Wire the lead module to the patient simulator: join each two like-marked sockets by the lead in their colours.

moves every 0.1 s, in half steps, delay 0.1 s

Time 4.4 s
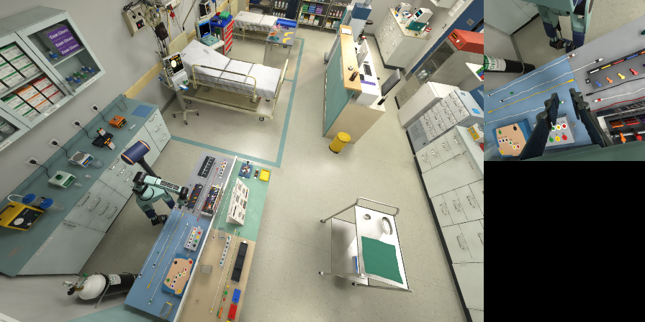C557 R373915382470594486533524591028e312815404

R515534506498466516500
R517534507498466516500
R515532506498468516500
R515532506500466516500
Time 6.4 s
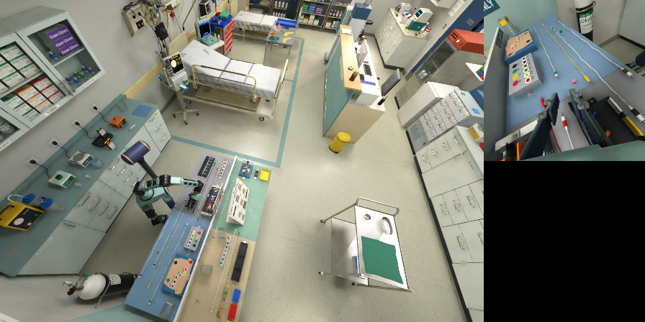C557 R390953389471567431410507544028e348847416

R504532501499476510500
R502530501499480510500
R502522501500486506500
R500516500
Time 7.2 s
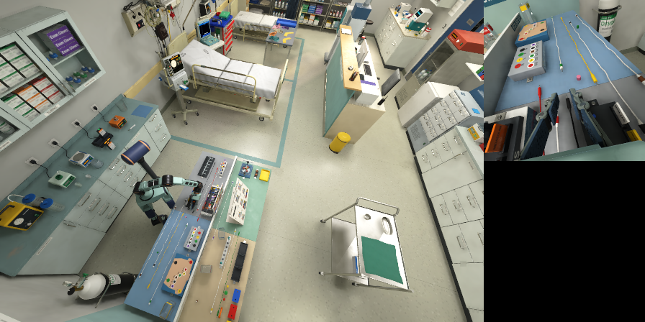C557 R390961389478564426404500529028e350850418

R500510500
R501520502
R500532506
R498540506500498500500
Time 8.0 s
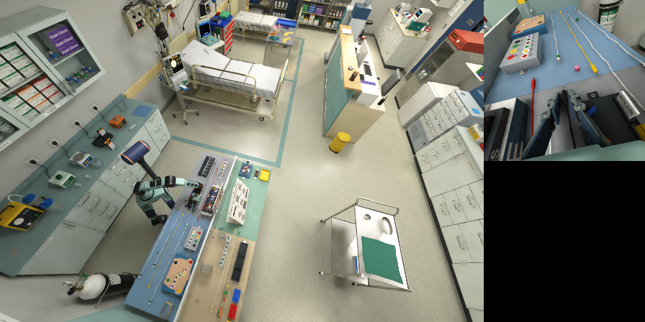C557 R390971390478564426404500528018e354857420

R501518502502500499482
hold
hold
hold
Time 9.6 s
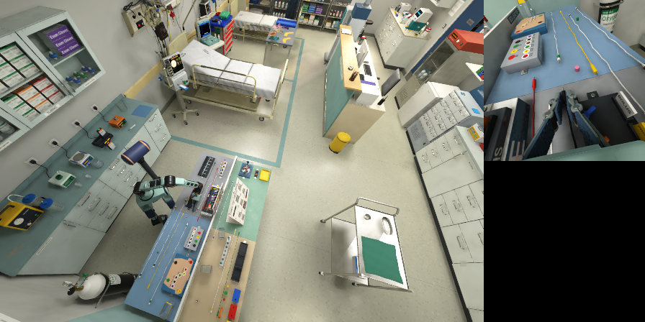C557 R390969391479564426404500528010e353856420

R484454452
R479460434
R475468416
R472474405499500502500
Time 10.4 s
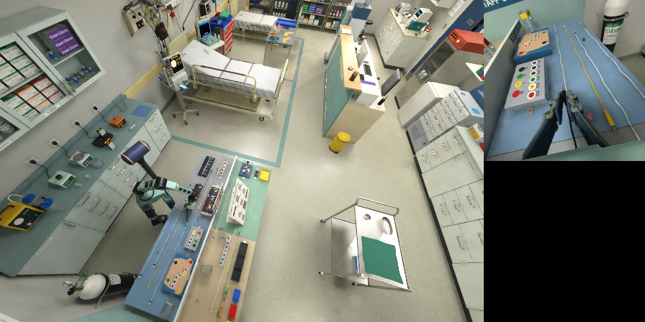C557 R380952357479565427404500528010e340837403

R471476401
R469476400
R469478400
R469478400
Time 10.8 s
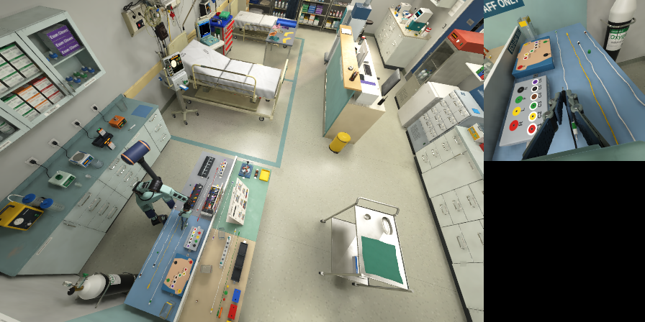C557 R373948334478565427404500528010e333833394

R469478400
R469476400
R469476402
R469478402
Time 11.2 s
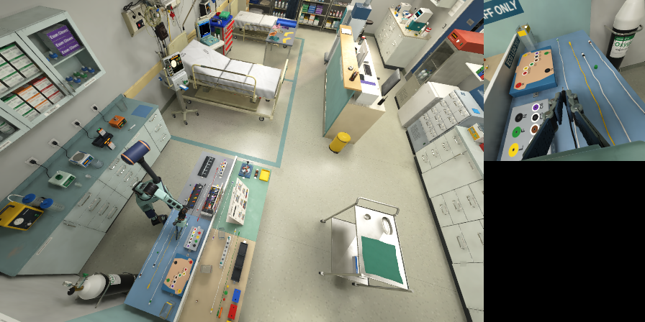C557 R366943312478565427404500528010e328831386

R470478398
R469476400
R469476400498500499500
R469476400
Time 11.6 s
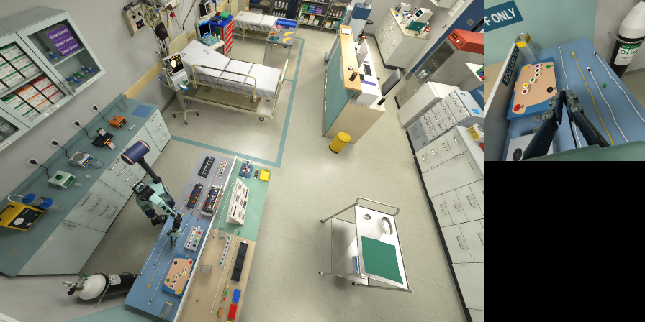C557 R360938290478565427404500528010e323832378

R469478400
R471478403501500498500
R470478407504504495500
R472480412505506491500
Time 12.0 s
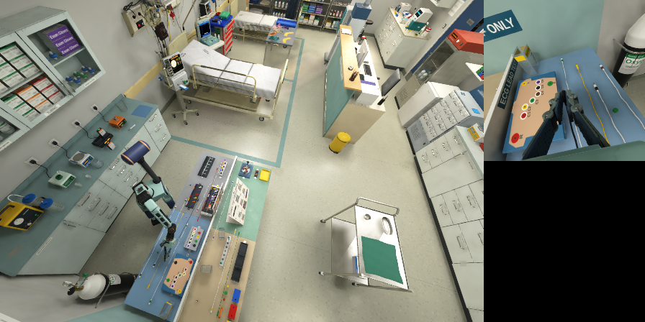C557 R354933271478565427404500529010e320834371

R475482416508510486500
R474482420512514480500
R475484425515516477500
R477484425515518475500
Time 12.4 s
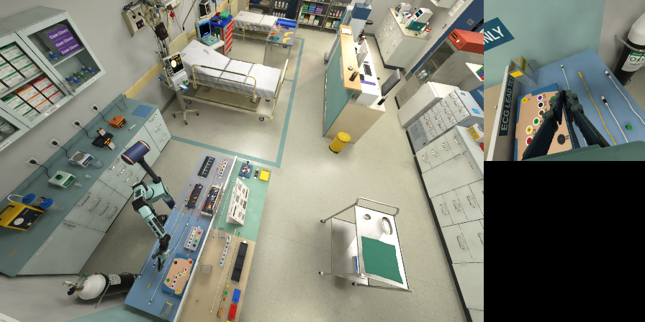C557 R348929250480573435408509538010e311841356

R480484430516518473500
R483486435516518473500
R492486452516518473500
R505488474516520473500
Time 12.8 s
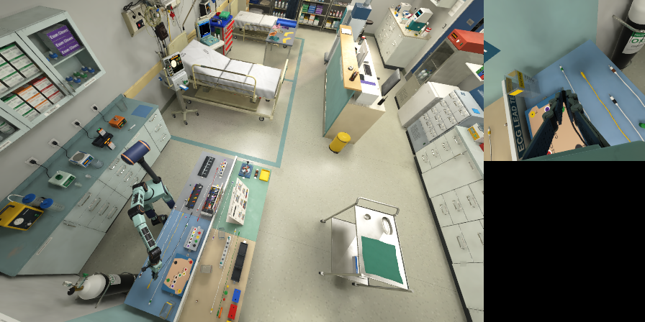C557 R344926235487585448417520553010e305855343

R520490501515520475500
R533494524515520475500
R544496543517520476500
R551498557518520474500
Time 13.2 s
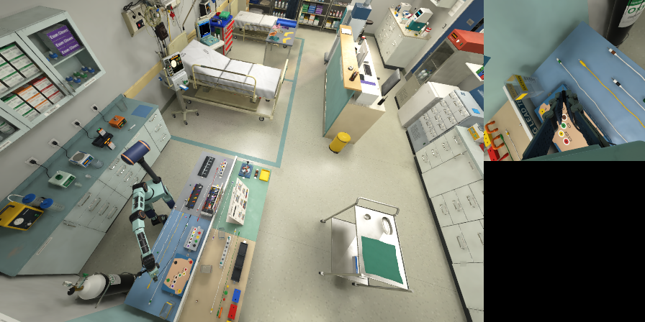C557 R348924236496591459429527566010e305862340

R553498562518520474500
R551498562518518474500
R552498560520518474500
R552498560520520472500
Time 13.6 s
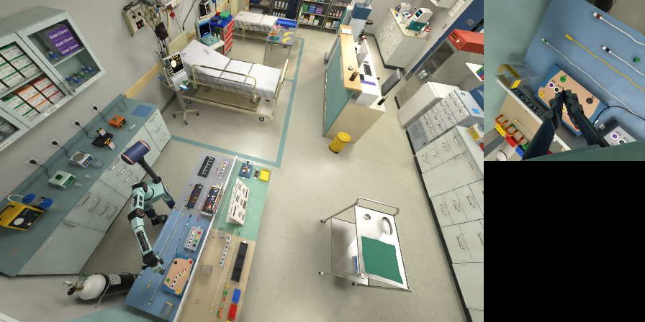C557 R361924251511595472448529580010e303854343

R550500559520520472500
R545502556518520474500
R529508545518518474500e463478500
R511516534518518474500e450484493
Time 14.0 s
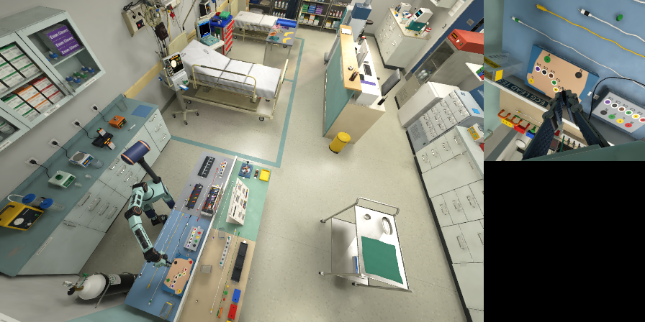C557 R370924262525595482465526590010e300849345

R487524517518518474500e441490488
R469534506518520474500e436498484
R457542497520520474500e431510479
R455548492520518474500e430522477
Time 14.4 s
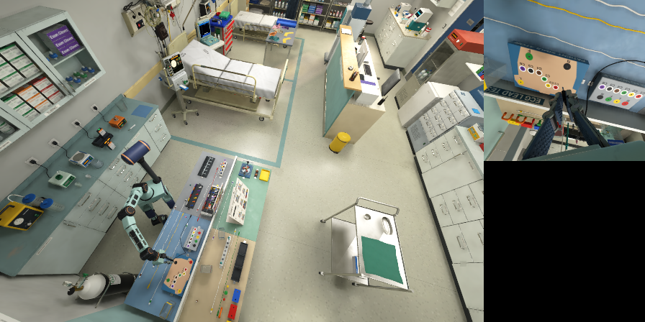C557 R369929267541591489483519597010e288846343

R465554490518518474500e437532474
R481556493515516475500e449540475
R497556495514514479500
R509554496511512484500
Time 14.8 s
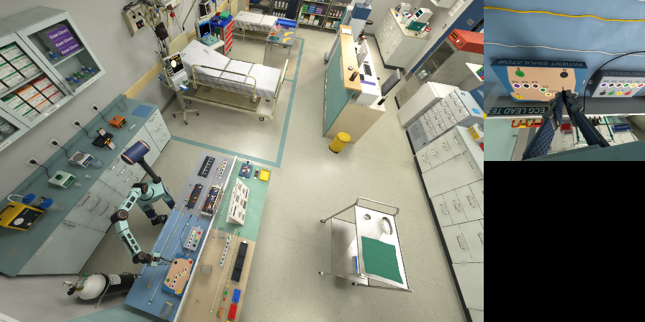C557 R361940265557582494499507600010e274853337

R515546498507510489500
R515536500504506493500
R508524500
R504514499
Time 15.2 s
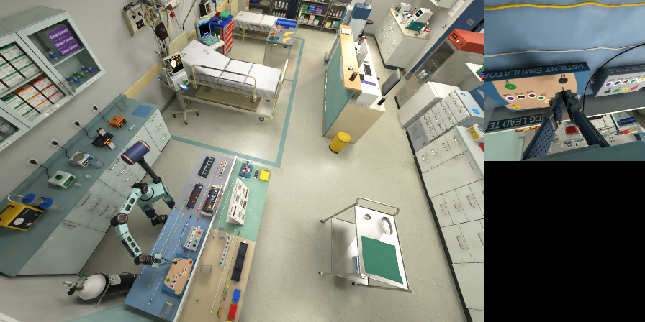C557 R364950265564577495507500600010e272861333

R502506501500500500500
hold
hold
hold
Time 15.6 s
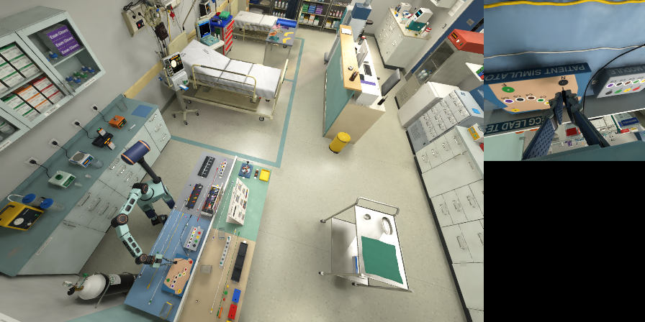C557 R365952265564577495507500600010e272862333

R502504501502500501500
R504510501504500499500
R505512504
R503512503502500499500
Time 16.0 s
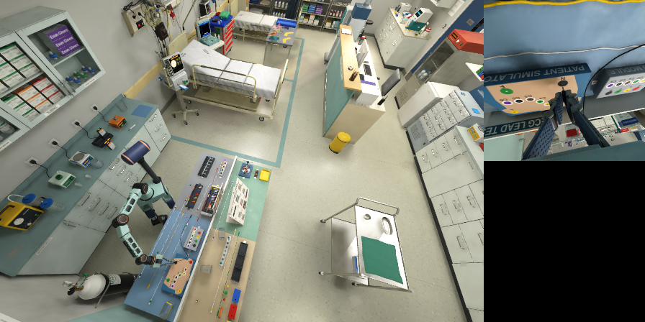C557 R365954265564576497507498600010e273864332

R501514502
R500514500
R501512498
R500510500
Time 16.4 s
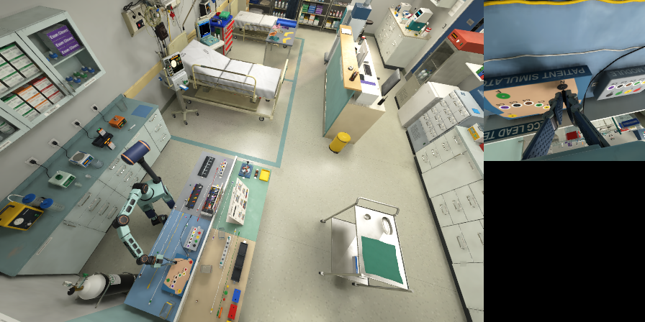C557 R366956265565576497507497600010e273866332

R500508500
hold
hold
R500514500
R500524500
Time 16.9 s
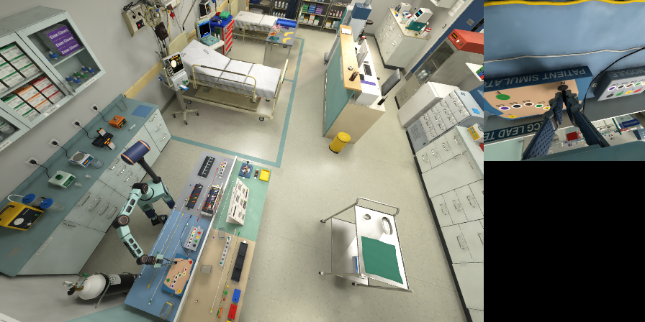C557 R366957265565576497507498600010e273867331

R500536500
R500544500
R500544500
R500532500
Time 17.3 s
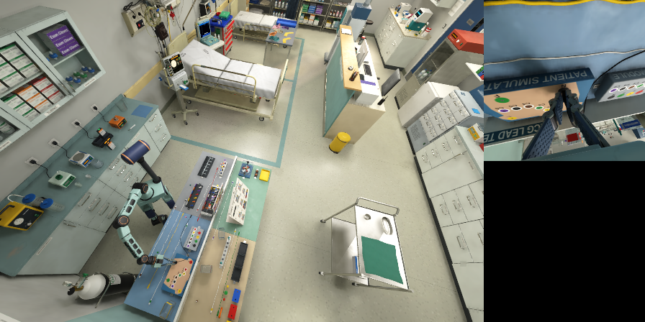C557 R366959265566575497507498600010e272869331

R500520500
R500508500
R500500500
R500494500
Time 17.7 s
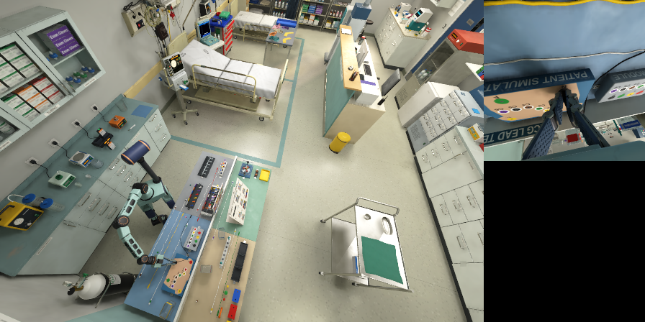C557 R366959265566575497507498600010e272868331

R500492500
hold
hold
R500492500501500498510
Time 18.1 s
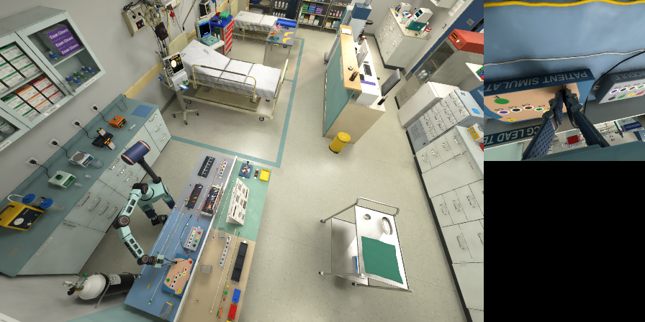C557 R366959265564577497507498600010e273868331

R499492502501500498509
hold
R498504501
hold
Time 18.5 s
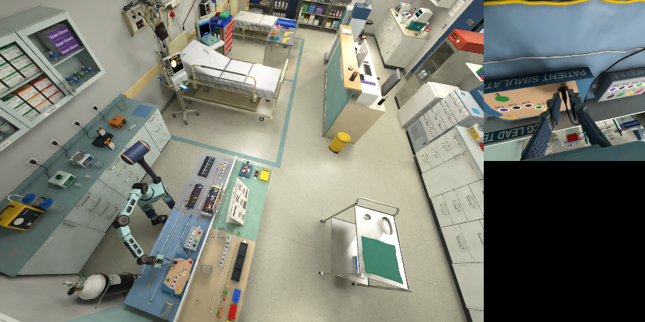C557 R366958265565576497507497600020e273867331

hold
hold
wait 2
R496496501
R492488500
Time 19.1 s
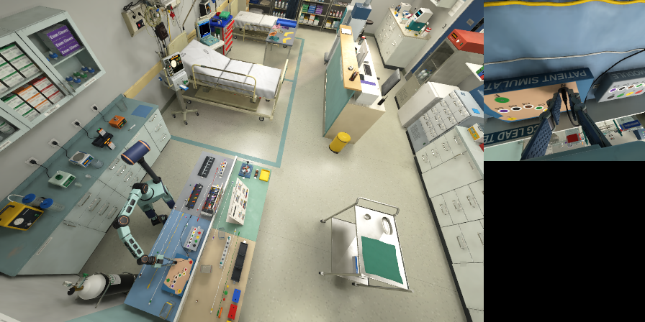C557 R366958265565576497507497600019e273868331

R485476500503504503500
R481470503507506506509
R479464509511510507500
R479462517516514511500
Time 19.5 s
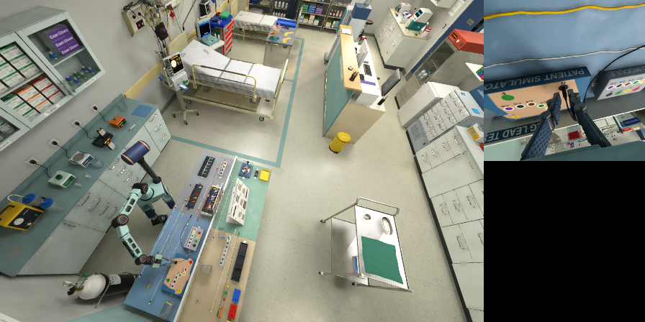C557 R362954265563577497510495599019e272863333

R486468527521518514500
R495478540522520517500
R506490554524522517500
R514496564524522517500
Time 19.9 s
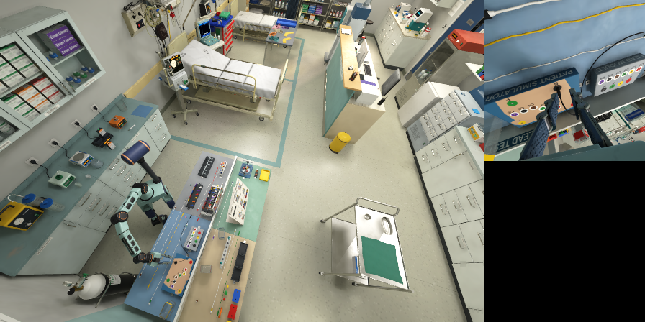C557 R359947272554584502526481595028e277851339

R518504569524522517500
R519506567524522517500
R519504567526522518500
R520502570526522518500
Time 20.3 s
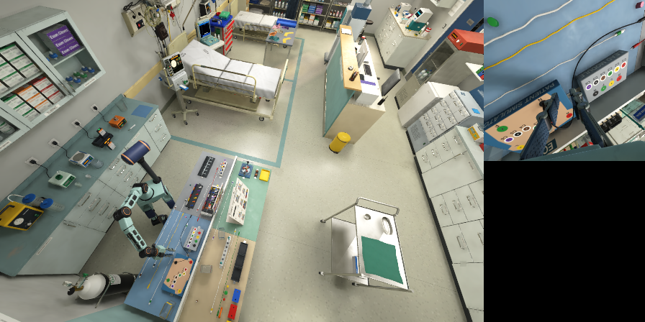C557 R363947288544589510545469584028e286844344

R520504572524524517500
R520504572524524517500
R520504572526522518500
R522504570526522518500
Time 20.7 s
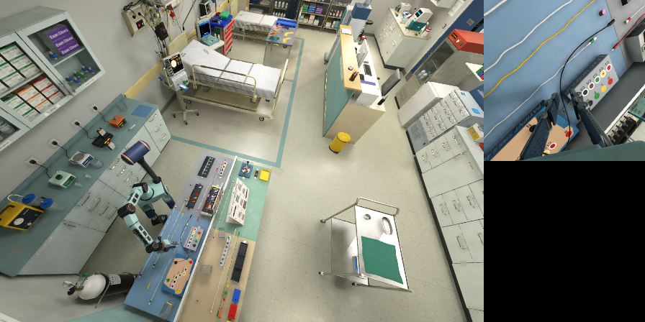C557 R367948303534592520563462567028e294841348

R520504570524522517500
R520504572524522517500
R520504572526524518500
R520504570526524518500
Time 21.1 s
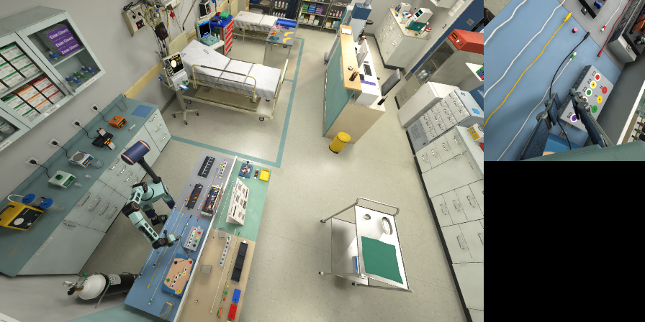C557 R372949319527591532579460548028e301840351

R520504570524522517500
R520504572524522517500
R520504570524522517500
R520504570524522517500
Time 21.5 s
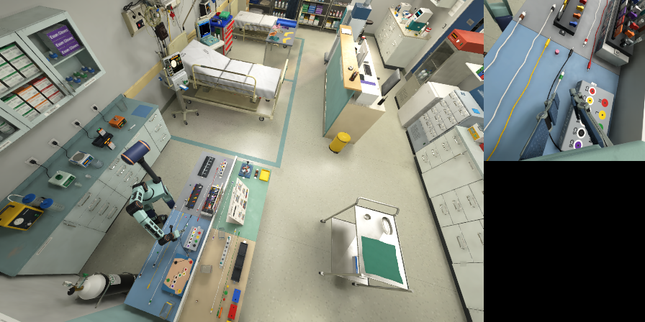C557 R375950333522588543589464528028e305841353

R520502570527524516500
R520502570525524515500
R518504569524522517500
R520504572526522518500
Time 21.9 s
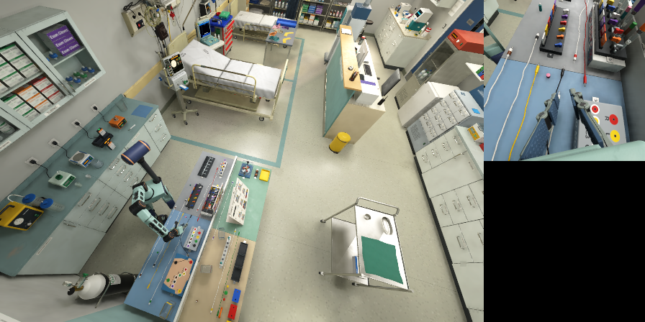C557 R380950348520581555596473506028e310842354

R519506567524524517500
R518510563525524515500
R517516552523522515500
R512526541521518514500
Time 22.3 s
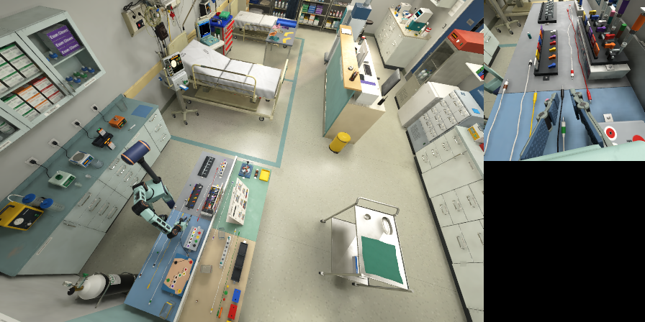C557 R384952363520572566598487484028e314845355

R507530527518516511500
R505530514512512508500
R501524504507506504500
R502516501
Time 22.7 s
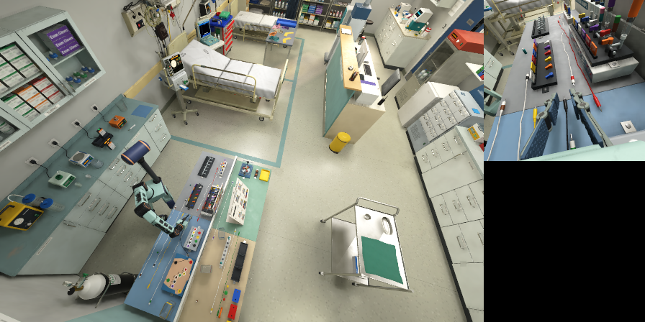C557 R386958370522565573596500472028e317852352

R500506500500502500500
R500502500
hold
hold
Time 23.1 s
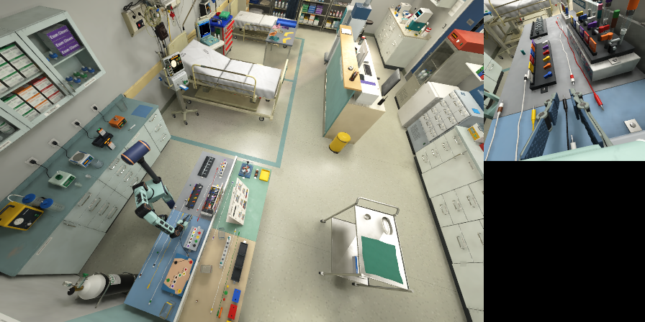C557 R386960370523564573596500470028e317853351

R496510499500500500490
R494522500500502500500
R492534500
R490540499500502500500
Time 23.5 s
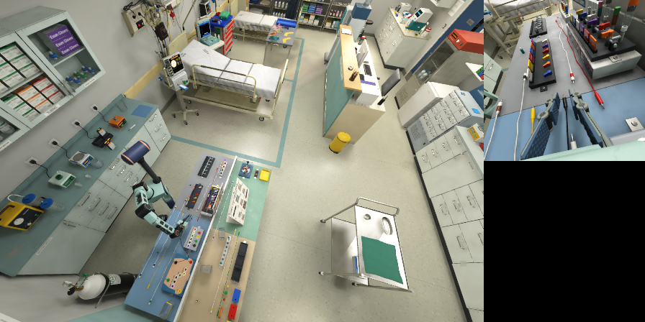C557 R385962369523564573595500470020e317854351

R492542498500502500500
R496536499500502500500
R498526499
R500516500
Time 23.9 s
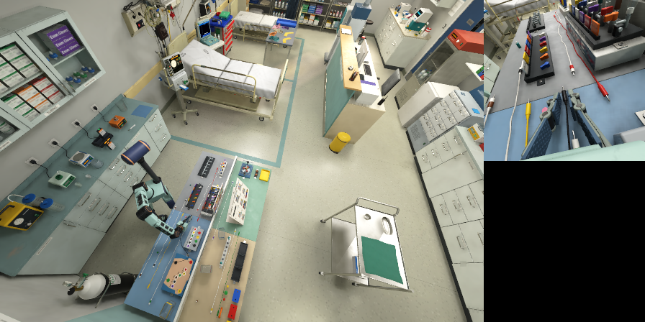C557 R384971369524564573595500468018e317859348

R500516500498500501491
R500516500498500501491
R500516500498500501491
R500516500498500501493
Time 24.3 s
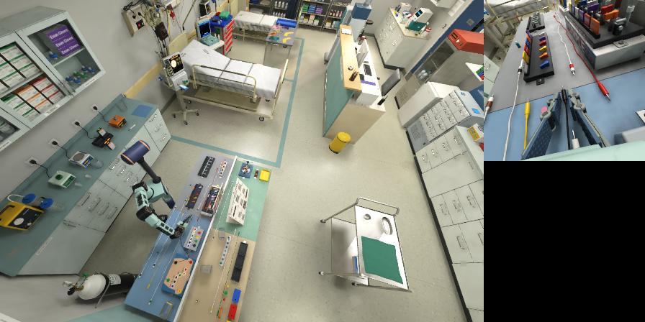C557 R383971369524564573595500469014e318860348

R502516499498500501495
R502516499498500501495
R502516499498502501495
hold
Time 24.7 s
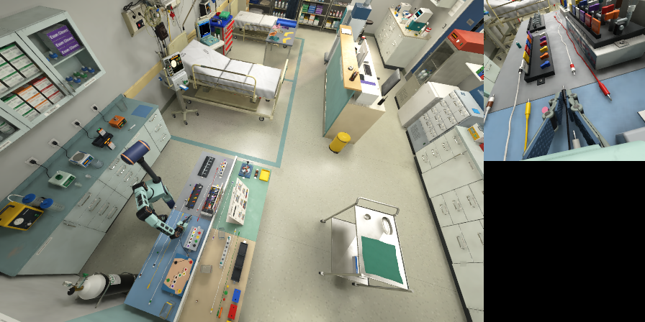C557 R383971369524563574595500468010e318860348

hold
R501512498496500501500
R501504496
R502490494494498498500
R501470490492496498500
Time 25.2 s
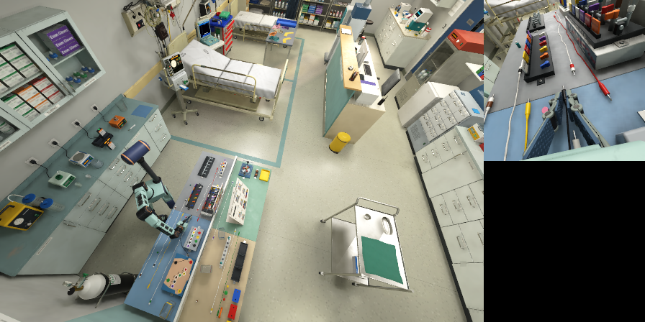C557 R383971369524564573595500468010e317858348

R503442488488492497500
R506426485483488493500
R514414481479484492500
R520406474475482491500
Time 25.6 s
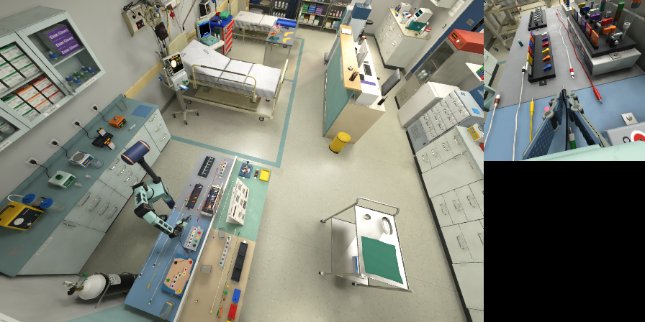C557 R384960367523570568596494474010e316849353

R525404470474480491500
R527404468472480488500
R529404469472480488500
R529404469472480488500
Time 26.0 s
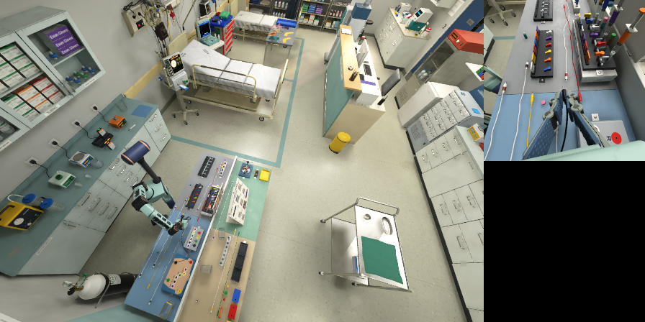C557 R389939360520581556598483490010e313836363

R529406469472480490500
R530402467472480490500
R530402467472480488500
R529404469472480488500
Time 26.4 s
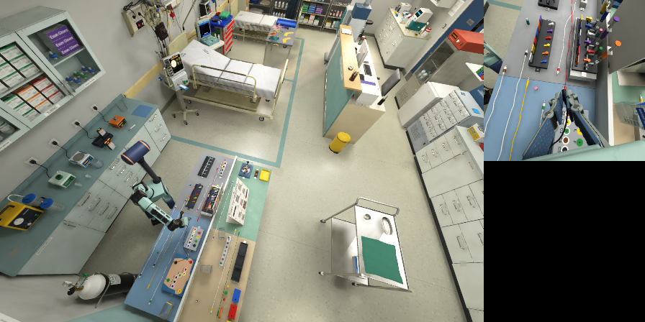C557 R396917353519590540596475510010e312828372

R529404469470480488500
R529404469470480488500
R530402467472480488500
R530402467472480490500
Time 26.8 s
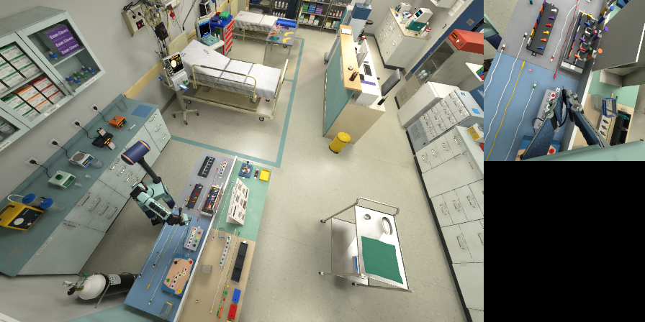C557 R402896346523595523590470531010e312824377

R532402465470480490500
R529406469472482488500
R528414466472482488500
R527426464470480488500
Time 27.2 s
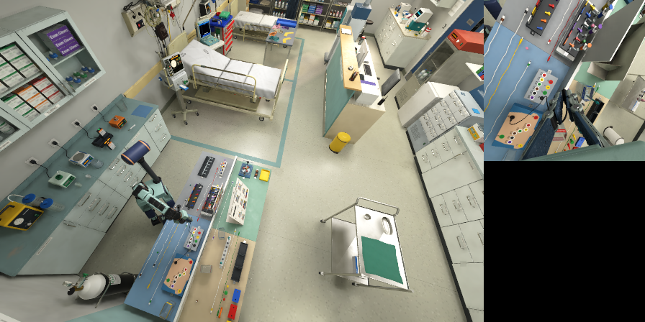C557 R409874339529596506582472550010e315825380

R523454461470480488500
R517488459470480488500
R511528453470480488500
R503558451470480488500
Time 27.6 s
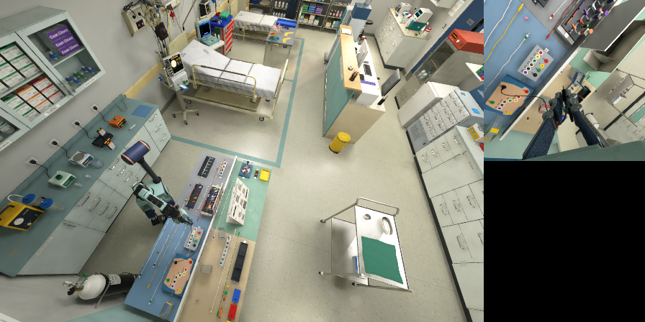C557 R414864331538592490570479568010e315825381

R499580450470480488500
R497592449470480488500
R497594449474482489500
R497596449477484492500
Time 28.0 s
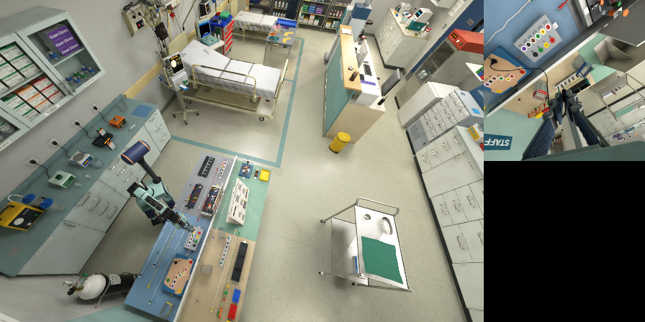C557 R414882318550583476556491583010e305819382

R495598449481488493500
R497596451487490494500
R494596455493494496500
R489594458496498499500
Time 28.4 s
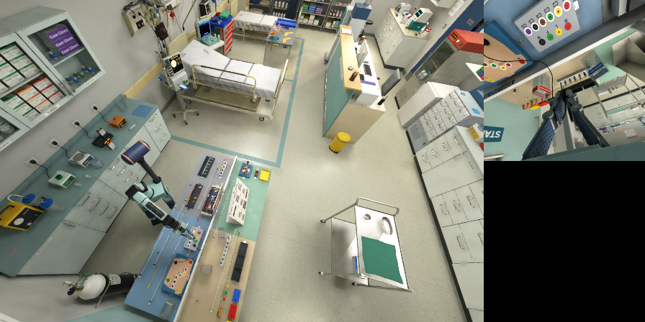C557 R414900309556578471548499588010e305822376

R479590469498500499500
R469588483
R459584499
R454580510
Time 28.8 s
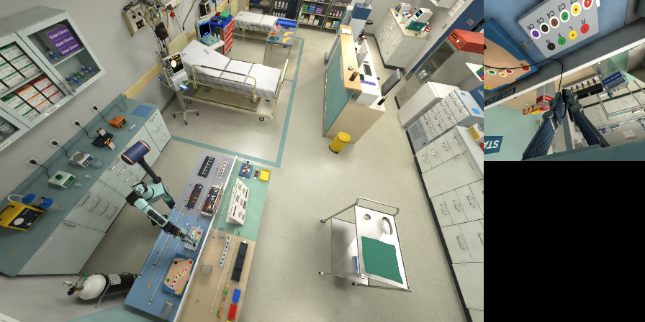C557 R409923302557577470547500588010e305828367

R458580511
R469582508
R484582504
R498572499
